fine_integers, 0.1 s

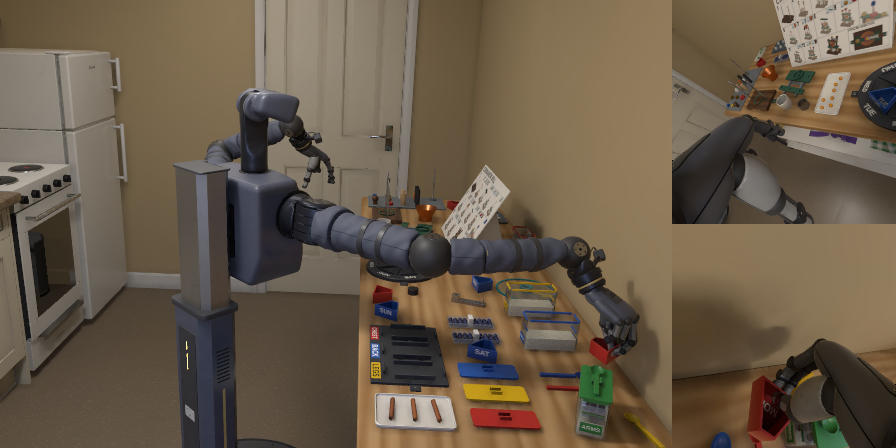R 363 -865 108, 1 -6 -100, 4 -100 6, 0, tips 15 39 124, 23 53 125, 7 52 125, -10 42 57, -22 41 51. L 460 200 254, 0 0 -100, -100 0 0, 96, tips 15 12 123, 23 -106 124, 6 -106 125, -10 -40 66, -21 -39 60. Base. Camera -924 -1321 744, 66 69 -29, 72 -69 3
36347,-86464,10786,30803,588,86,0,1517,3928,12382,2302,5336,12490,653,5184,12522,-982,4157,5652,-2159,4093,5142,46023,19979,25382,22225,-22175,-48,9600,1509,1229,12299,2322,-10555,12428,612,-10617,12530,-969,-3977,6585,-2139,-3869,6000,0,0,0

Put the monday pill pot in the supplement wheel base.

35902,-82262,11463,30495,4472,202,52,1700,5296,11955,2191,4792,12281,536,4522,12122,-1065,4233,5598,-2112,4073,5164,46028,19968,25389,22229,-22177,-40,9600,1502,1196,12309,2260,-10566,12424,618,-10618,12530,-976,-3981,6560,-2101,-3866,6017,13,0,-2
